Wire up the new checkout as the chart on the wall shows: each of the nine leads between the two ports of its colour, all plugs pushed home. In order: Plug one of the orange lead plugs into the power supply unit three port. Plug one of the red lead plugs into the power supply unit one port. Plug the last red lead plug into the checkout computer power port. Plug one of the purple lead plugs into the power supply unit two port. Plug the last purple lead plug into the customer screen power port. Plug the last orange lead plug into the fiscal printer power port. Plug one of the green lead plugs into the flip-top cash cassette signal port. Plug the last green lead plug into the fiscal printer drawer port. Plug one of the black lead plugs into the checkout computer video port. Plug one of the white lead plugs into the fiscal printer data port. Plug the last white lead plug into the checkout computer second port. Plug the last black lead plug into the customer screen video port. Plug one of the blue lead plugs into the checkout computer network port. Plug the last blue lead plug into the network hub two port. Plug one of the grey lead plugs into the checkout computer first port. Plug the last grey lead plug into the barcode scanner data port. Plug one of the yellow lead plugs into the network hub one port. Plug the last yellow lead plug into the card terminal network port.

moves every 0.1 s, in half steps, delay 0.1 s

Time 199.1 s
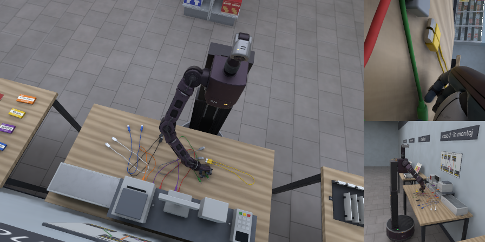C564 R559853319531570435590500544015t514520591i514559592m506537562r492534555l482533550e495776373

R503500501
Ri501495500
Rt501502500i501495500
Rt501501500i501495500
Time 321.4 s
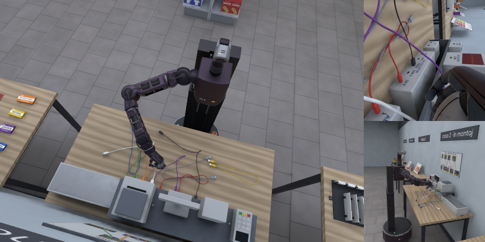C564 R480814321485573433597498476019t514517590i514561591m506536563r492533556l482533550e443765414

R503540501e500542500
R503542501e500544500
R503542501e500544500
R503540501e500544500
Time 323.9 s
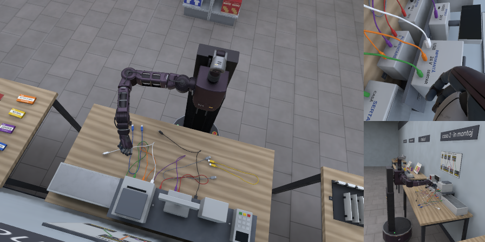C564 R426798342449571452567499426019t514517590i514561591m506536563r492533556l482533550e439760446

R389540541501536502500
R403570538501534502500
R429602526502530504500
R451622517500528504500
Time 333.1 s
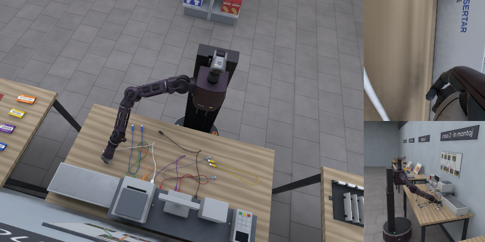C564 R392847347428569491511499401030t514510592i513568593m506536563r492533556l482533550e441783428

R502474536492502501500t499497501
R503486547490500502500t499501500
R503494551488500503500t499502500
R503496553487500501500
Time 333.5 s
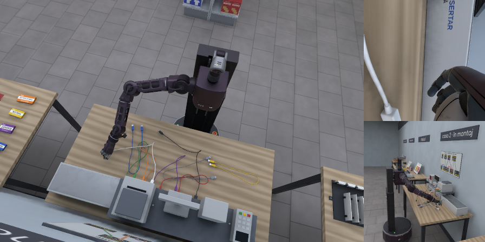C564 R393844355427567487511493401034t513507593i513571593m506536563r492533556l482533550e440779437

R503498551489500500500
R504504544492500501500
R502510536492500501500
R502508521
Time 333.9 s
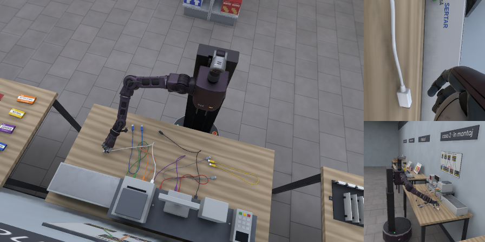C564 R393844364427566483511486402034t513507593i513571593m506536563r492533556l482533550e440776444

hold
hold
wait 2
Ri500500501
Rt500498503i499503504
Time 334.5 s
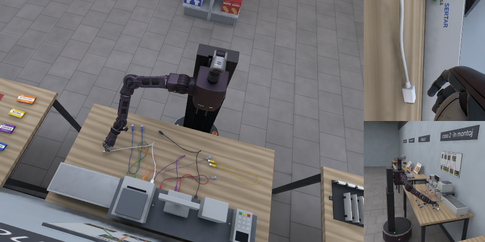C564 R393845365427566482511486402034t513507593i513572594m506536563r492533556l482533550e440775444

Rt501494508i499508509
Rt501488511i500514510
Rt500486508
Rt501488503
Rt499494500i501503500
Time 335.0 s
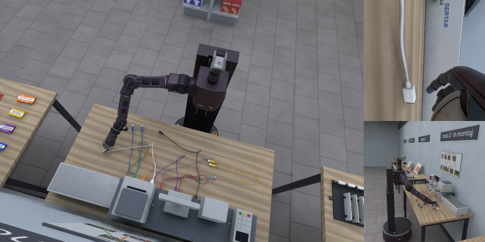C564 R393845365427566482511486402055t513494604i512586604m506536563r492533556l482533550e440775444

Rt499497499
hold
R501498502
R498500512504498500500
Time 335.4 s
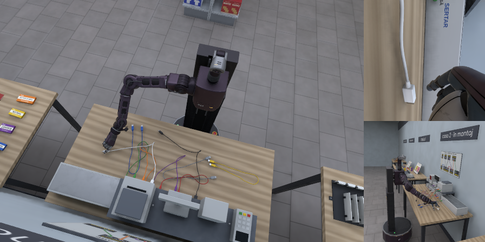C564 R393845365427566482511486402060t513490603i513589604m506536563r492533556l482533550e440775444

R499504522509496500500
R499508522512496502500
R500510515510496502500
R501508508506498499500
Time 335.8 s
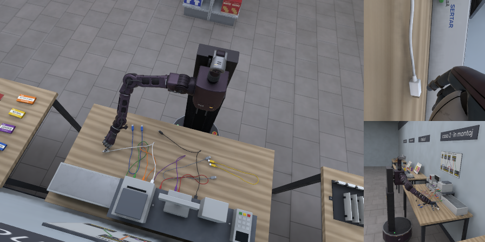C564 R392846369427566484514492401061t512489603i513589604m506536563r492533556l482533550e440773445

hold
hold
hold
R502500499
R502502499
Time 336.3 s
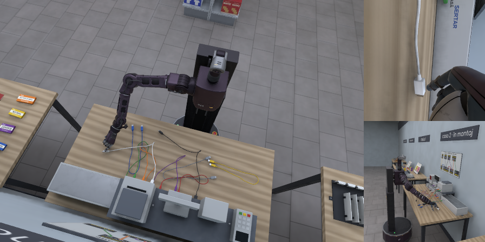C564 R392847370427567485514493401061t512489603i513589604m506536563r492533556l482533550e440773445

R502506499
R502506499
R502504499
R502504499
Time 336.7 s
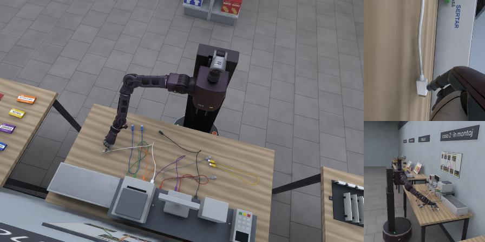C564 R392848370427567485514493401061t512489603i513589604m506536563r492533556l482533550e440774445

R502506499
R502508499
R502498499i501500500
Ri502500500
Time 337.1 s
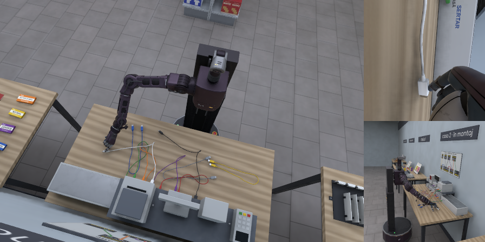C564 R392849370427567485514492401061t512489603i511589604m506536563r492533556l482533550e440775445

hold
Ri502501500
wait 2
R500500500501500502500i502501500
R502500499
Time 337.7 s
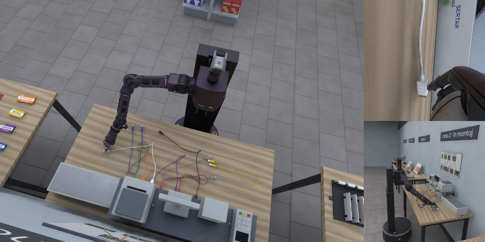C564 R392848370427567485514493401061t512489603i512589604m506536563r492533556l482533550e440775445

R502500495503500501500
R503502492
R504502489
R504504489
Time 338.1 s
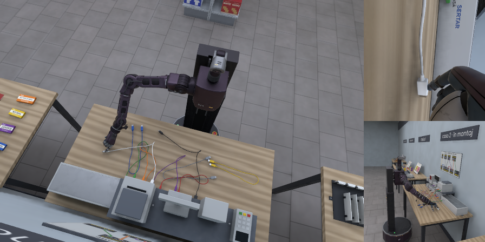C564 R392848369427567485514493401061t512489603i513590603m506536563r492533556l482533550e440776444

R503504488
R503504488
R502504490i502498501
R503506492
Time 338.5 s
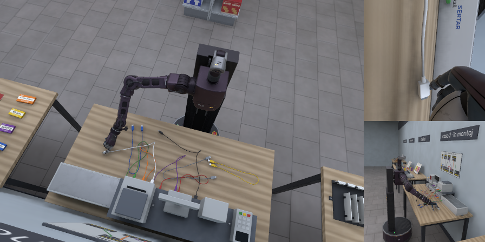C564 R393849366427567485514493401062t512489603i512591603m506536563r492533556l482533550e440777443

R503506492i502497501
R503504492
Ri502496502
Ri500499500
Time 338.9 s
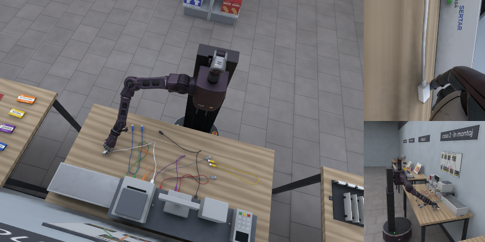C564 R393850365427567486514494401060t512489603i514588604m506536563r492533556l482533550e440779442

Ri499500500
hold
hold
Ri499501500
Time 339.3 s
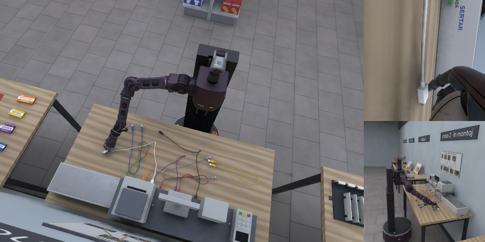C564 R393850365427567486514494401060t512489603i513588604m506536563r492533556l482533550e440779442

hold
hold
hold
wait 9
R502488499t500506501i500494501
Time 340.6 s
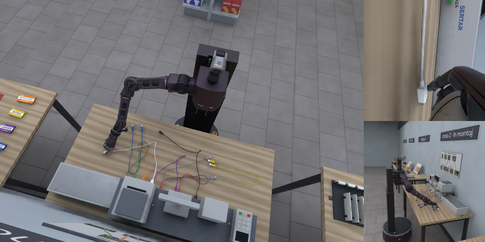C564 R393850365427567486514494401060t512489603i513588604m506536563r492533556l482533550e440779442

R502476499t501512498i500488495
R503468497t500516492i500488493
R501470493504500500500t500514488i500490489
R502476484506500499500t500510489i501491489
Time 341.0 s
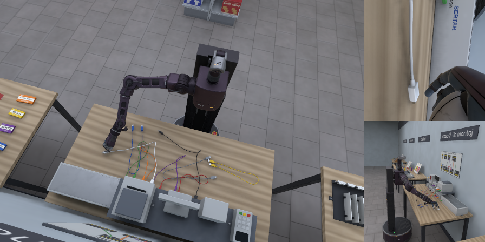C564 R393845364427567486514495401037t513506597i513574598m506536563r492533556l482533550e440775443

R503482477506498498500t501511493i501490493
R503488472506498498500t501509497i501490496
R503492471506498498500t500506499m500500499r500500499l500500499
R504494468t500503500m500501500l501500500
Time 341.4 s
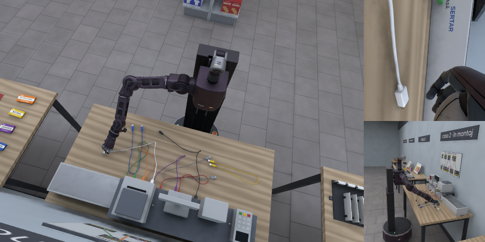C564 R393842360428569488514498401020t514516591i514562591m506536563r492533556l482533550e439775440

R505496472504500498500t500506498i501493497m500500499l500500499
R503496481t500501500i500499500m499500500l500500501
R503498492t500503499i501494499m500500499l500500499
Rt500497501i499503502m500500501l500500501
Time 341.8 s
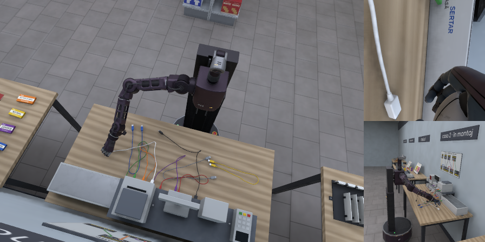C564 R393842355429569490514500401015t513519590i514558591m505536562r492533555l482533550e439777437

hold
Rm500500501
Rt500499500i500502500
hold
hold
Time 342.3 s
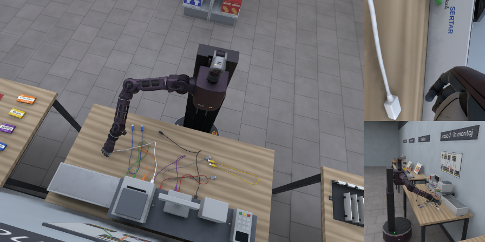C564 R393842355429569489515500401019t513517591i514561592m505536563r492533555l482533550e439777437

R505522502500498500500
R509546505
R507554506
R505546502
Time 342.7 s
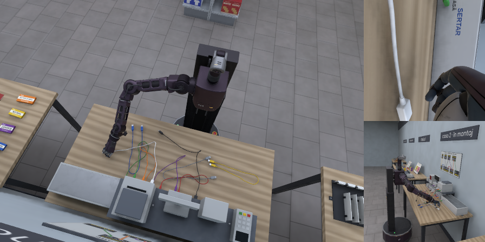C564 R394849356429569489515500401019t513517590i514561591m505536563r492533555l482533551e440781436

R503526501
R503510501
hold
hold
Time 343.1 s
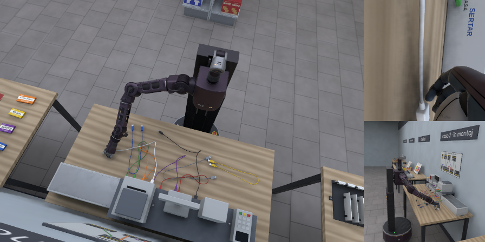C564 R394853356429569489515500401019t513517590i514561591m505536563r492533555l482533551e441784436

hold
R502498499t501505500i500495500
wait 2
Ri500495500
Rt500501500i500495500
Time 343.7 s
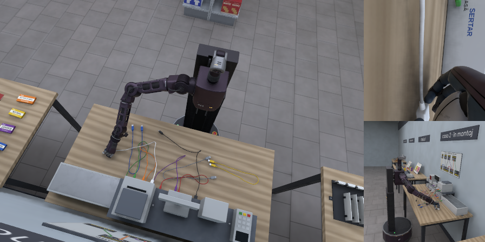C564 R394853356429569489515500401012t514522590i514556592m505536563r492533555l482533551e441784436

Rt500498500i501495500
Rt500496500i501495500
Ri501495500
Ri500495500
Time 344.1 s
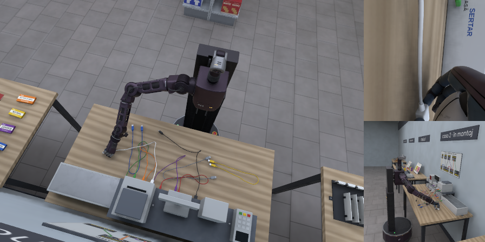C564 R394853356429569489515500401011t514520590i515551592m505536563r492533555l482533551e441784436

Ri500495500
Ri500495500
Ri501495499
Rt501510497i502492495m500500499l501500499
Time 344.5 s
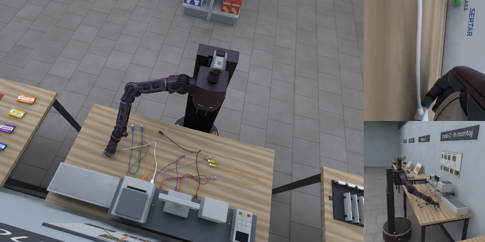C564 R394853356429569489515500401010t514518591i516545592m505536563r492533555l482533551e441784436

Rt502520492i504485488m500500497r500500498l501500498
Rt503527487i505480481
Rt502524487m500500497r500500497l501500498
Rt503525485i506475478m500500497l501500498
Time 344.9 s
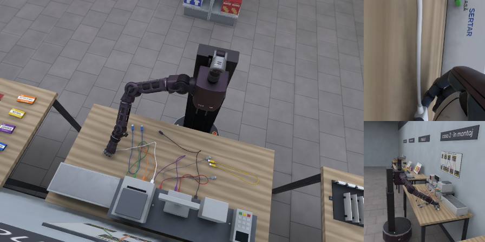C564 R394852356429569489515500401007t515523591i516547593m505536560r492533553l482533549e441784436

Ri506475477r500500498
Rm500500497r500500498l500500498
Re497492493
Rm500500497r500500498l500500498
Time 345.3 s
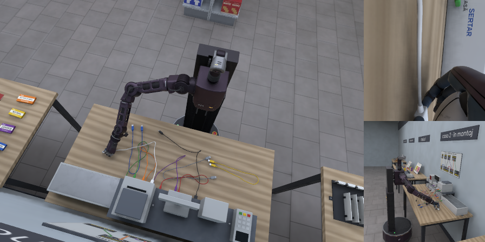C564 R394852356429569489515500401006t515524592i515548594m505537557r492533551l483533547e441783436

R501500497e495484485
Re495484485
Ri507473475m500501498r500501498l500501498
R504494498e495486493
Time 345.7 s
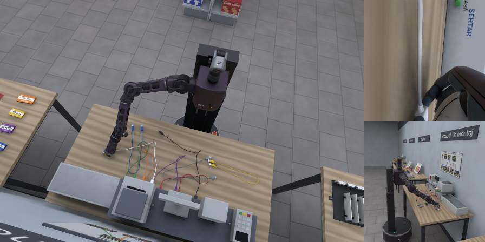C564 R394852356429569489515500401006t515524592i515548594m505537554r492533550l482533545e440780433

R510470502500498500500e492470508
R517438504500494500500e491450524
R527404508500490500500t502523484r499501499l500501499
R534382507500486500500
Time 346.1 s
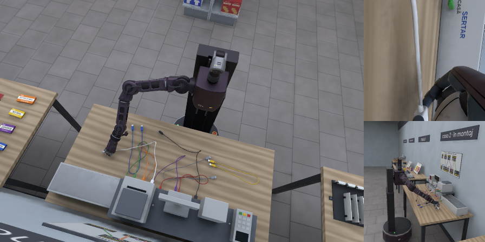C564 R397845356429569487518500402006t516524592i515548594m505538553r492534548l482534543e439771438

R537372510500484500500
R536370508500482500500
R540368507500482500500t501523484r500501500
R544368505500480500500
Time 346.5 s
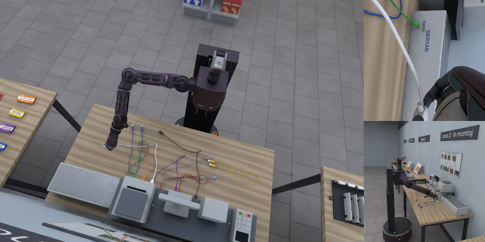C564 R403820358431569480528500404006t516524592i515548594m505538553r491535547l482535543e440760450

R553374501500480500500
R563378495500480500500
R578386488500480500500
R588394482500480500500
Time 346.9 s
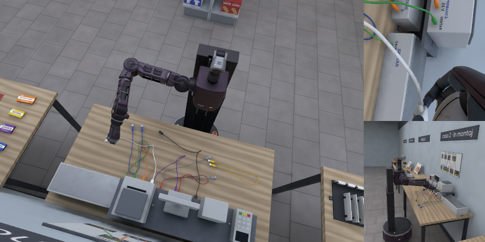C564 R414795358434569471540500408006t516524592i515548594m505538553r491536547l482535543e442753457

R596402476499480498500
R602410473499480498500
R604414473500482500500
R605418472500482500500
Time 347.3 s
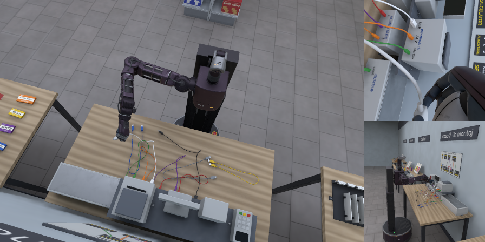C564 R433776354439569462552500415006t516524592i515548594m505538553r491536547l482535543e441754453

R611426469500480500500
R617440467500480500500e486536402
R624460464500482500500
R628480462500482500500
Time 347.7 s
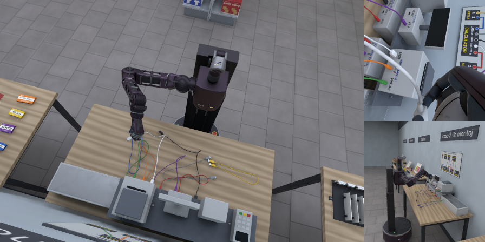C564 R459762347445569454564500423006t516524592i515548594m505538553r491536547l482535543e438761434

R629502462500482500500
R629518462500482500500
R628526462500480500500
R626530463500480500500
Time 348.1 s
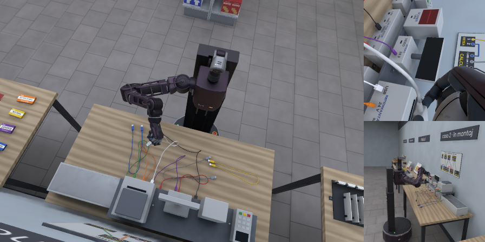C564 R481764340450569448572500430006t516524592i515548594m505538553r491536547l482535543e441765410

R626534463499480498500t500523484
R625540461499480498500
R618550460500482500500
R608564458500482500500
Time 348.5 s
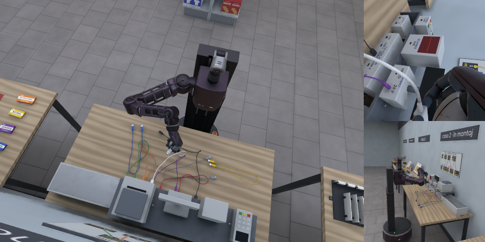C564 R506771332457569442580500440006t516524592i515548594m505538553r491536547l482535543e450766391

R597580456500480500500e530468452
R583592455500480500500e521438469
R568600455499482498500
R561608454499480498500e535562465
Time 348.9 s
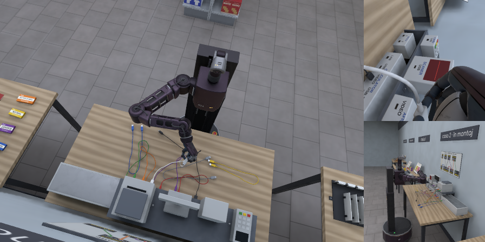C564 R524788323464569437587501451006t515524592i515548594m505538553r491536547l482535543e458761381

R551612447501480497500
R537616445500480500500
R520620441500482500500
R502618440497482499500
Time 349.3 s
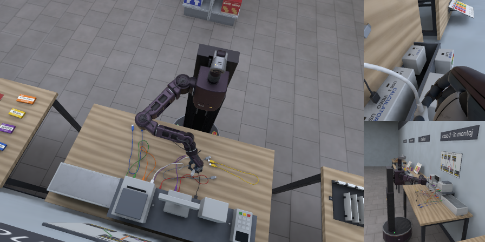C564 R534810312473570433593500463006t515524592i515548594m505538553r491536547l482535543e464776376

R484612437499484498500
R470604441499486498500
R468584451500490500500
R473560464498494501500
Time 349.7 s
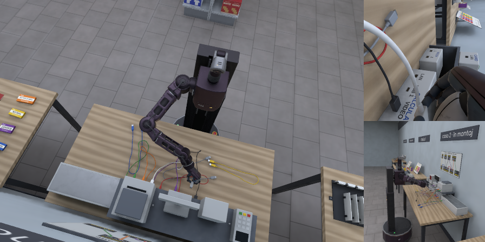C564 R531831300481570431596500473006t514524592i515548594m505538553r491536547l482535543e468784376

R484532479
hold
hold
hold
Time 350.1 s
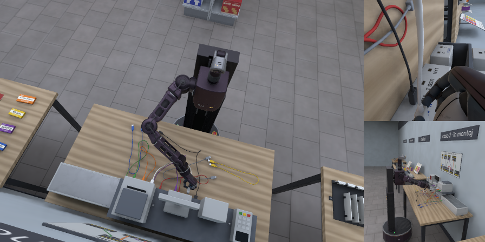C564 R529837296482569430597500475006t514524592i515548594m505538553r491536547l482535543e469785375

R500502500
R499518498500498500500
R500534496500496500500
R499542492500496500500
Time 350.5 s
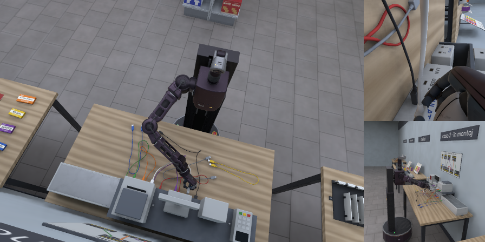C564 R528841295483569430597500476006t514524592i515548594m505538553r491536547l482535543e470787375

R498542490500496500500
R498530486
R497518482
R497506484
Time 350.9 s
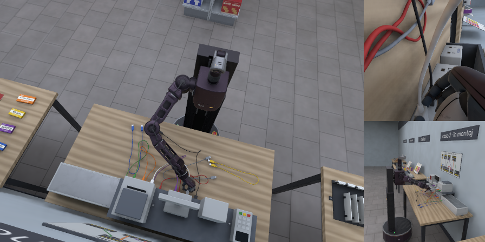C564 R528847292484570430597500478006t514524592i515548594m505538553r491536547l482535543e473788374

R498500490
R499498494t501522484i507473474
R499498494
R499498492
